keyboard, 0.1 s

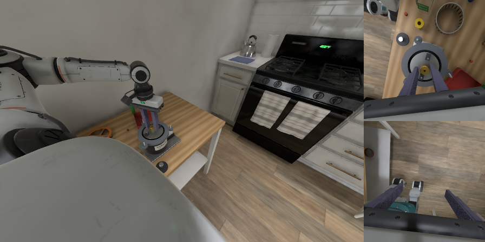R 315 208 -55, 0 100 0, 71 0 -71, 128. L -142 410 415, 0 100 0, -94 0 34, 35. Base. Head 45 42. Camera 563, 0 67 74, 100 0 0

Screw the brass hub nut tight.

L> q12
